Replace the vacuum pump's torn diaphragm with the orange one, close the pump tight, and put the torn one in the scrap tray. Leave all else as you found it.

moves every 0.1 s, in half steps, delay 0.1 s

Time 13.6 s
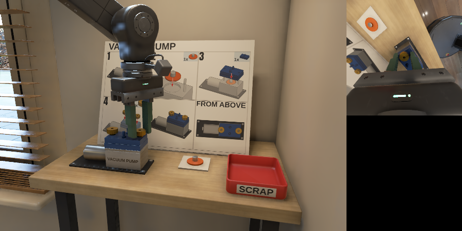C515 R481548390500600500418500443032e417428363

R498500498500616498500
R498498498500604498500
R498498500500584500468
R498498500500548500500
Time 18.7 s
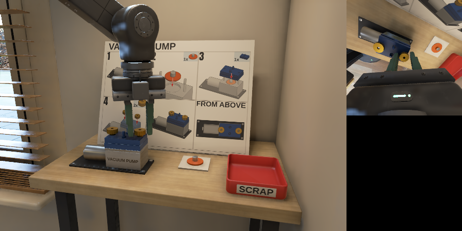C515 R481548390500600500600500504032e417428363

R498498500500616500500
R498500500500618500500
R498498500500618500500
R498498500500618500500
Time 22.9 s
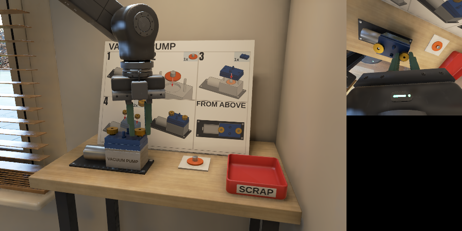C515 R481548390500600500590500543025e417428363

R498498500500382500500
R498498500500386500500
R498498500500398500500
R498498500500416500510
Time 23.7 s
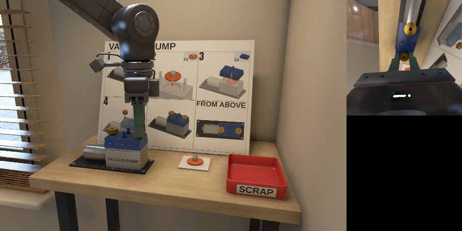C515 R481548390500600500494500600030e417428363

hold
hold
hold
R498498500500534500500
R498498500500572500500
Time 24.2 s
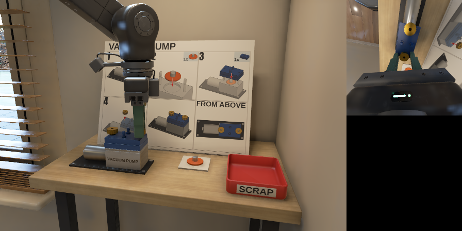C515 R481548390500600500498500600032e417428363

R498500498500598500500
R498500498500610500500
R498498500500616500500
R498498500500618500500
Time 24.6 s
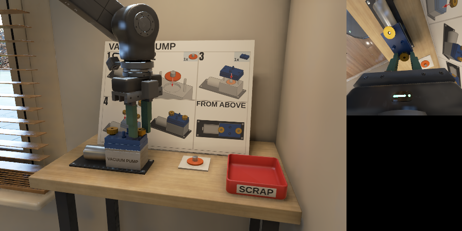C515 R481548390500600500568500574032e417428363

R498498500498618500500
R498498498498616500500
R498500500500616500500
R498500500500618500500
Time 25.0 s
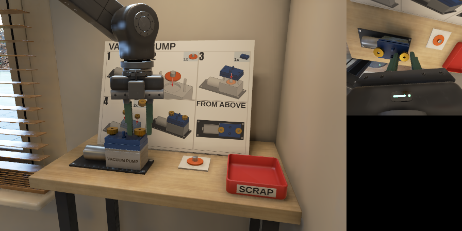C515 R481548390500600500598500482032e417428363

R498498500500618500500
R498498500500618500500
R498498498500618500500
R500498498500616500500
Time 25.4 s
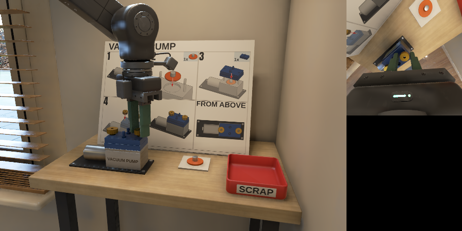C515 R481548390500600500547500412032e417428363

R498498500500616500500
R498500500500618500500
R498500500500618498500
R498498500500616498500
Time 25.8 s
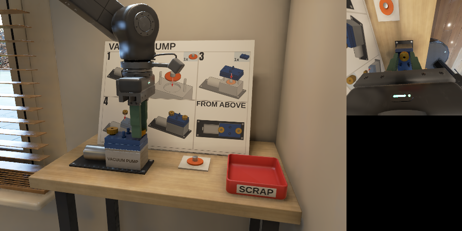C515 R481548390500600500460500408032e417428363

R498498500500616500500
R498498498500618500500
R498498498500618500500
R498498500500614500500
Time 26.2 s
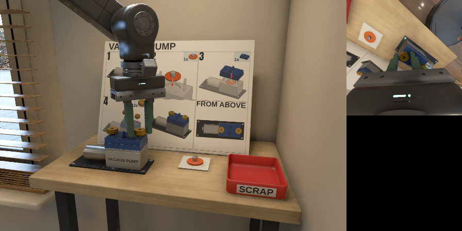C515 R480548390500600500403500474032e417428363

R500500500500602500500
R500500500500584498468
R498498500500550498500
hold
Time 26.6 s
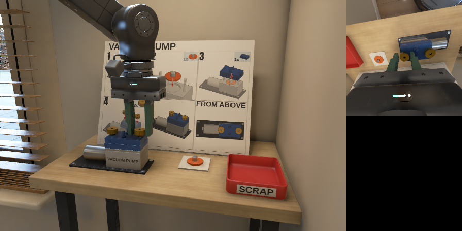C515 R481548390500600500406500534032e417428363

R498498498500502500500
hold
hold
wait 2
R498500500500464500500
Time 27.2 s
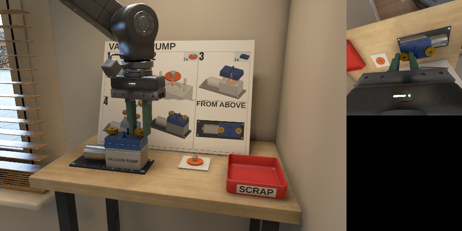C515 R481548390500600500406500535024e417428363

R498498500500426500500
R498498500500404500500
R498500498500390500500
R498498498500384500500
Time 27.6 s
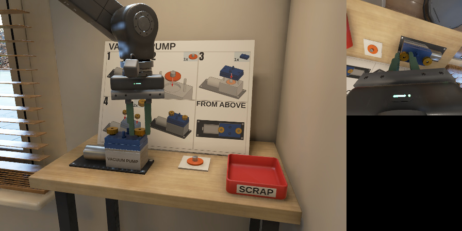C515 R481548390500600500406500467024e417428363

R498498498500382500500
R498498498500382500500
R498498500500384500500
R498498500500384500500
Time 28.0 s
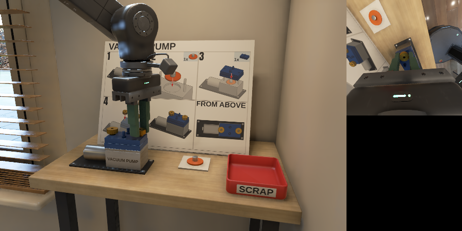C515 R481548390500600500466500406024e417427363

R498500500500382500500
R498500500500382500500
R498498500500382500500
R498498500500382500500
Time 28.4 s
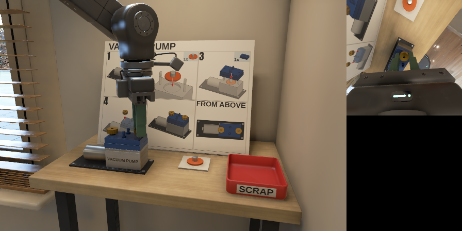C515 R481548390500600500553500415024e417428363

R498498500500382500500
R498498500500382500500
R498498500500384500500
R498498500500384498500
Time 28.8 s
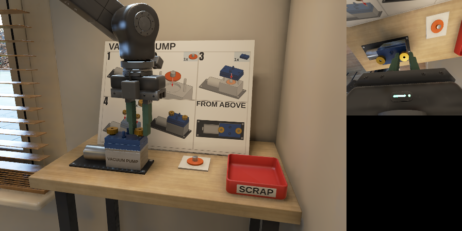C515 R481548390500600500597500477024e417428363

R498500500500382498500
R498500500500382500500
R498498500500382500500
R498498500500382500500
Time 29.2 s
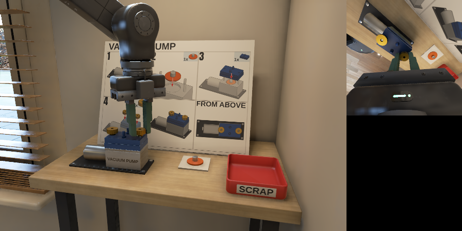C515 R481548390500600500571500570024e417428363

R498498500500386500500
R498498500500398500500
R498500500500416500510
R498500500500450500508
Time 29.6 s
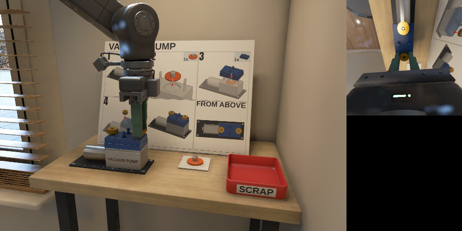C515 R481548390500600500502500600024e417428363

hold
hold
hold
hold
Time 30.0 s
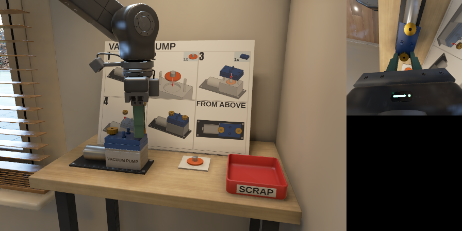C515 R481548390500600499495501600032e417428363

hold
hold
R498498500502534500500
R498498500500572500500
R498498498500598500500
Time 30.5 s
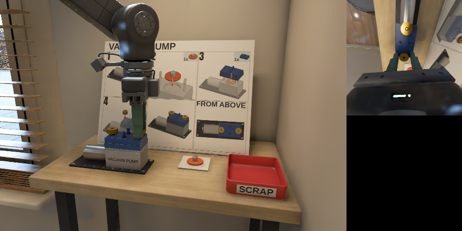C515 R481548390500600500521500598032e417428363

R498498500500610498500
R498498500500616500500
R498498500500618500500
R498500498500618500500
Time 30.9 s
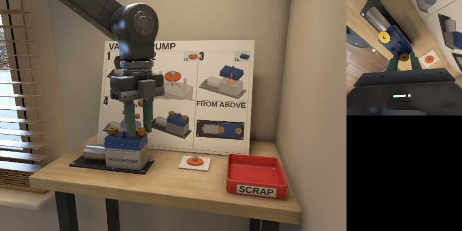C515 R481548390500600500583500556032e417428363

R498498498500616500500
R498498500500616500500
R498498500500618500500
R498500500500618500500
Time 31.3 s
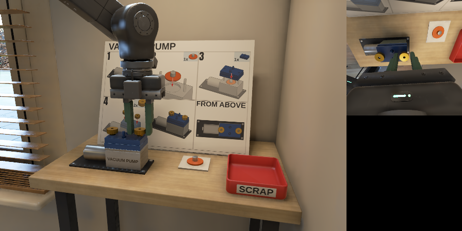C515 R481548390500600500596500471032e417428363

R498500498500618500500
R498498500500616500500
R498498500500616500500
R498498500500618500500
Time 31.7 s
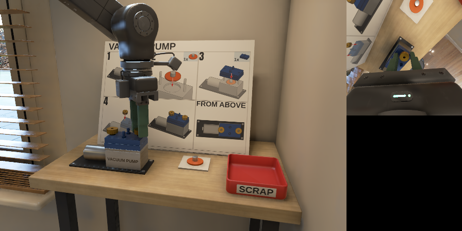C515 R481548390500600500537500407032e417428363

R498498498500618500500
R498498500500618500500
R500500500500618500500
R500500500500616498500
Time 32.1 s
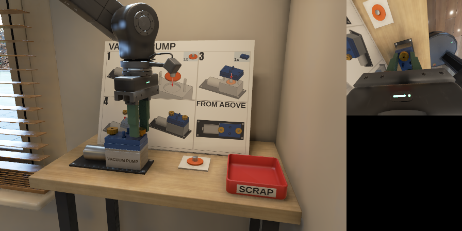C515 R481548390499600500441499420032e417428363

R498498498500616498500
R496498499502618500500
R498498500502616500500
R500498500500602500500
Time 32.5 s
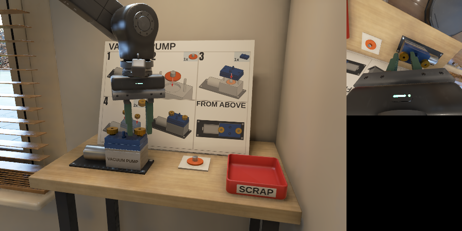C515 R480548390500600500401500485032e417428363

R498498498500584500468
R498500498500548500500
R498498500500516500500
hold
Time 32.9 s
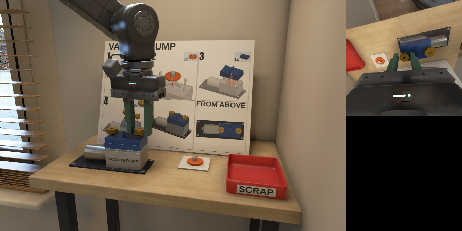C515 R481548390500600500406500535032e417428363

hold
hold
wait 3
R498498500500464500500
R498498500500426500500
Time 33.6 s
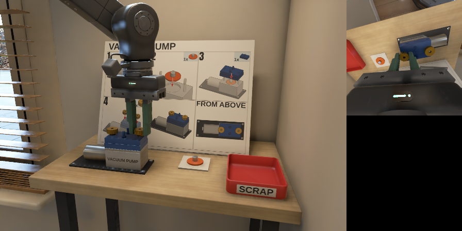C515 R481548390500600500405500531024e417428363

R498498500500404500500
R498498500500390500500
R498498500500384500500
R498498500500382500500
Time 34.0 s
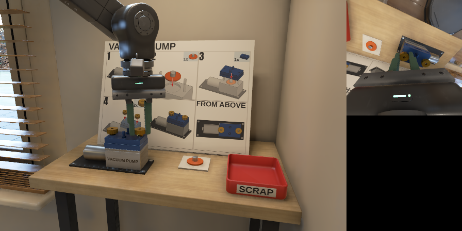C515 R481547390500600500410500457024e417428363

R498498500500382500500
R498498500500384500500
R498496500500384500500
R498496500500382500500
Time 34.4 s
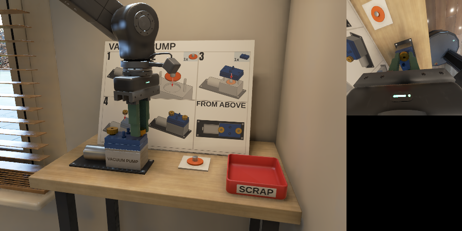C515 R481547390500600500466500406024e417428363

R498496500500382500500
R498496500500382500500
R498496500500382500500
R498496500500382500500
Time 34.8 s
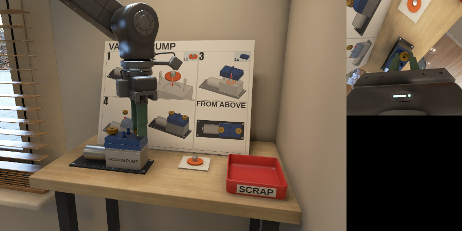C515 R481547390500600500562500422024e416427363

R498496500500384500500
R498496500500384500500
R498494500500382500500
R498494500500382500500
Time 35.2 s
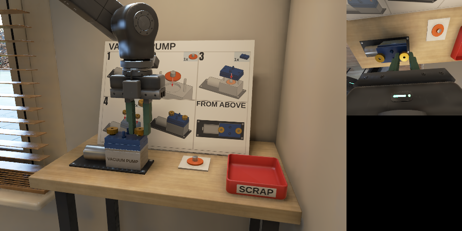C515 R481547390500600500600500499024e416427363

R498494500500382500500
R498494500500382500500
R498494500500384500500
R498494500500386500500
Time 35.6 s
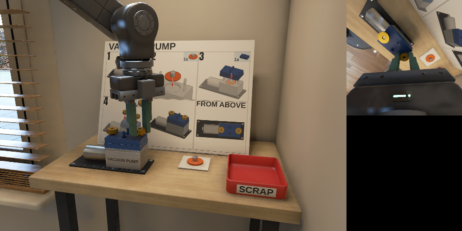C515 R481547390500600500563500578024e416427363

R498494500500396500500
R498494500500414500500
R498498500500452500500
R498500500500484500500
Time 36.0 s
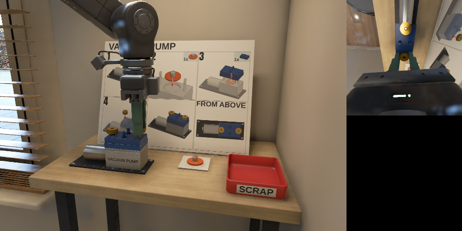C515 R481547390500600500497500600024e416427363

hold
R498498498
R498496498
R498486500500504500500
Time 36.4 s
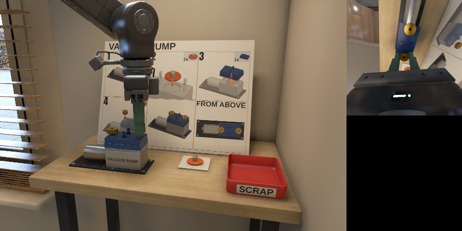C515 R481547390500600500494500600024e416427363

R500476500500514500500
R508470501500542500500
R518472502500570500500
R528482506500592500500
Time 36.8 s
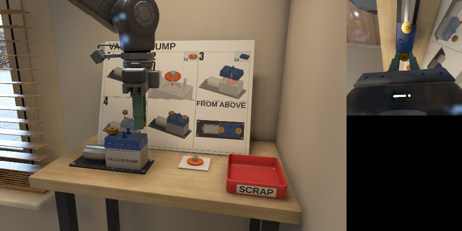C515 R482542391500600500517500599024e415426361

R533494506500604500500
R537500507500610500500
R537502509500610500500
R531510508500610500500
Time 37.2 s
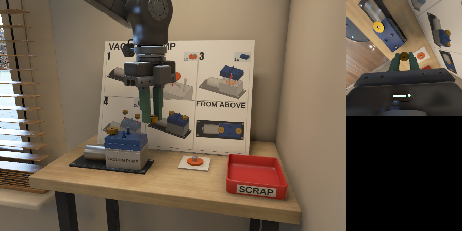C515 R489540392500600500576500565024e419429363

R528518506500610500500
R518528502500610500500
R508534501500610498500
R502536500500610498500
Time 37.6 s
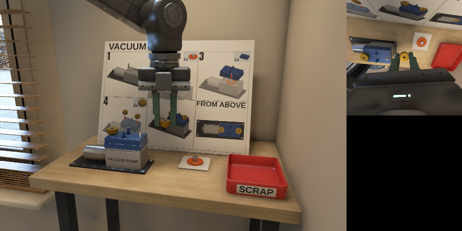C515 R495546394500600500597500476024e425434366

R498538500500610500500
R498538500500612500500
R498538500500610500500
R498538500500608500500
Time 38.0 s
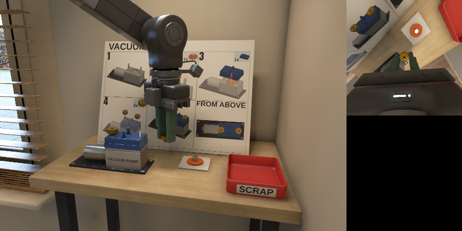C515 R496554394500600500547500412024e429438368

R498536500502602500500
R498536500502574500500
R498536498500544500500
R498530498500522500500
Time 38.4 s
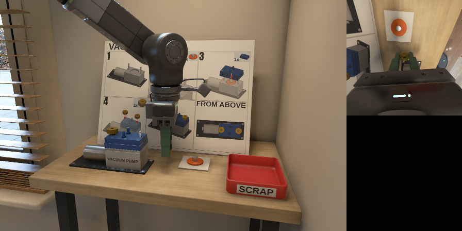C515 R496563394500600500484500401024e432442370

R498522500500508498512
R498510500
R498502500
hold
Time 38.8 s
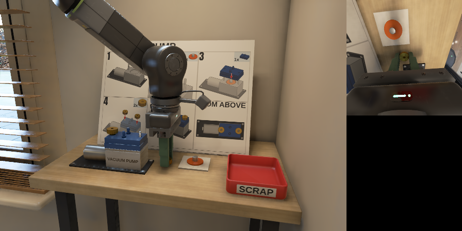C515 R495567394500600500477500403036e433444371

hold
hold
R498486500
R498470500
R498444500500504500500
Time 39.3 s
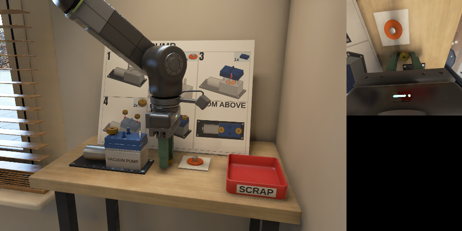C515 R495566394500600500477500403036e432442370

R498422500500512500500
R498408500500526500500
R494406499500542500500
R482424500500560502500
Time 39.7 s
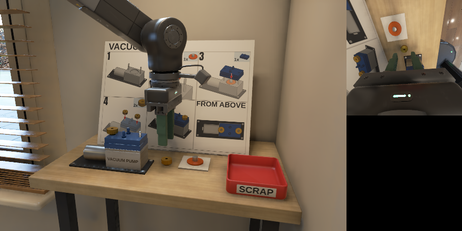C515 R495551394500600500467500405036e427436367

R466448500500576502500
R441472500500588500500
R417486501500594500500
R403494502500596500500
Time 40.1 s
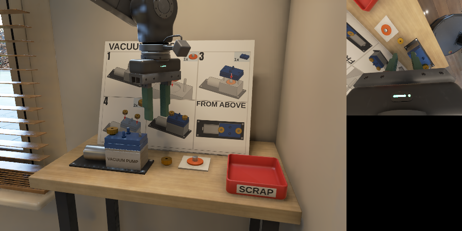C515 R486539394500600500417500444036e414426362

R403498502500592500500
R419508500500580500500
R444520499500564500500
R468532500500546502500
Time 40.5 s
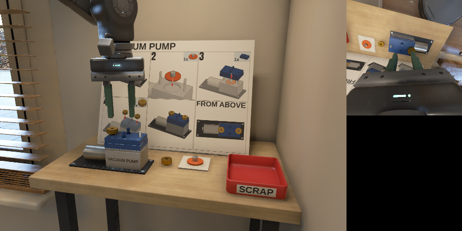C515 R467540394501600500400501506036e404421360

R486538500500528502500
R496534499500514500500
R498524498500504500464
R498512498
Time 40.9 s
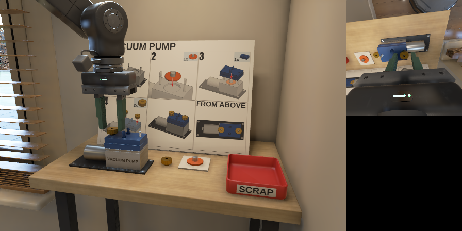C515 R464547394500600500403500524036e407423363

hold
hold
hold
hold
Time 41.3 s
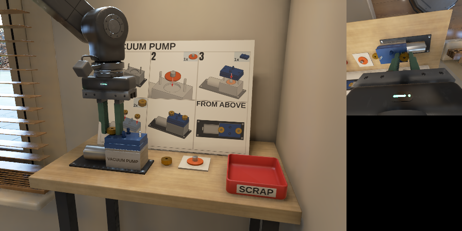C515 R464548394500600500403500524025e407423364

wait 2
R498498500500466500500
R498498500502428500500
R498498500502402500500
R498498500500390500500
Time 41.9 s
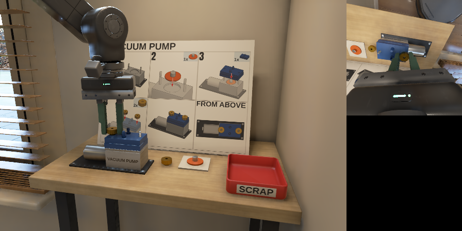C515 R464548394500600500403500478025e407423364

R498498500500384500500
R498498500500382500500
R498498500500382500500
R498498500500382500500
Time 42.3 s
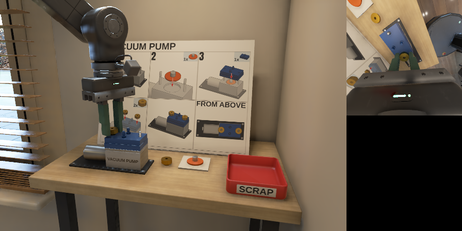C515 R464548394500600500456500410025e407423364

R498498500500384500500
R498498500500384500500
R498498500500382500500
R498498500500382500500
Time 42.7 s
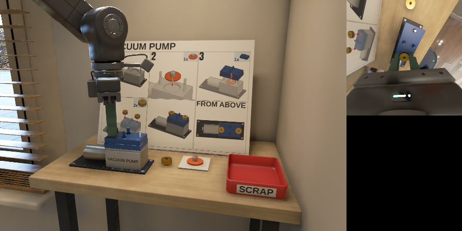C515 R464548394500600500532500405025e407423364

R498498500500382500500
R498498500500382500500
R498498500500384500500
R498498500500384500500
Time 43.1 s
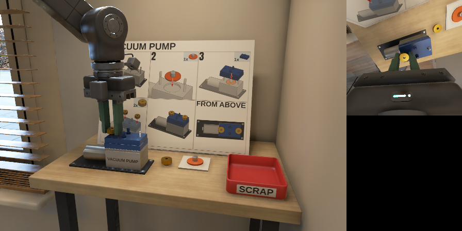C515 R464548394500600500594500466025e407423364

R498498500500382500500
R498498500500382500500
R498498500500382500500
R498498500500382500500
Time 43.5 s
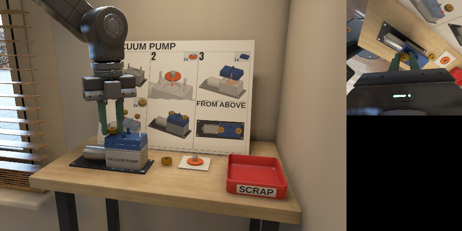C515 R464548394500600500579500562025e407423364

R498498500500382500500
R498498500500386500500
R498498500500398500500
R498498500500416500510
